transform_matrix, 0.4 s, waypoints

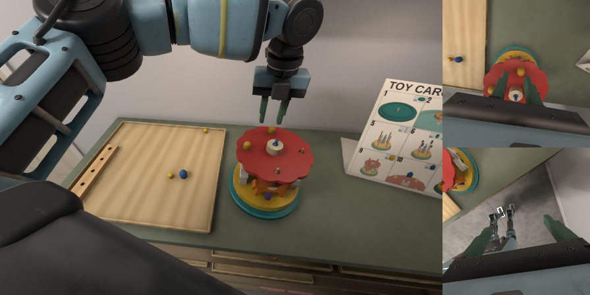R 300 -247 364, 0 0 -100, 0 -100 0, 110. L 569 59 215, -1 -1 -100, 25 -97 1, 33. Base. Head 23 46. Camera 175 31 492, 64 27 -72, 39 -92 0
right matrix: 1.000 0.000 0.000 0.300 0.000 -1.000 0.001 -0.247 0.000 -0.001 -1.000 0.364; gripper: 0.110
left matrix: 0.967 0.253 -0.006 0.569 0.253 -0.967 -0.007 0.059 -0.008 0.006 -1.000 0.215; gripper: 0.033
base: 0.000 0.000 0.000
head: 0.400 0.801

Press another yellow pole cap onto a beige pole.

right matrix: 1.000 0.000 0.000 0.300 0.000 -1.000 0.000 -0.246 0.000 0.000 -1.000 0.364
left matrix: 0.995 -0.103 -0.010 0.500 -0.103 -0.995 -0.005 0.178 -0.010 0.006 -1.000 0.186
